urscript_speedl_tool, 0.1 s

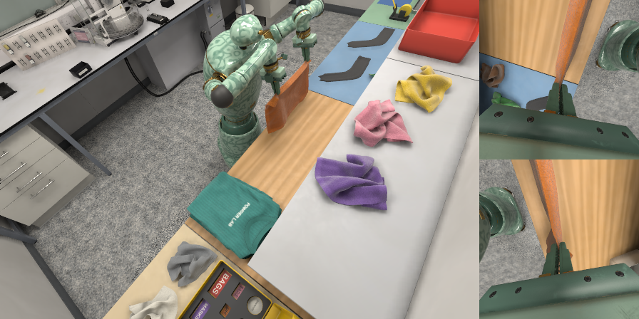R 85 781 913, 19 97 -14, 78 -24 -57, 4. L 262 779 1144, 20 97 -14, -78 24 58, 4. Base. Camera 1054, -10 82 56, 99 12 0

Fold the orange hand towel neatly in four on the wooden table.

speedl(in_tool([0.000, 0.000, 0.000, 0.00, 0.00, 0.00]), a=5) # right
rq_move(255) # right
speedl(in_tool([0.000, 0.000, 0.000, 0.00, 0.00, 0.00]), a=5) # left
rq_move(255) # left
set_base([0.000, 0.000, 0.00])
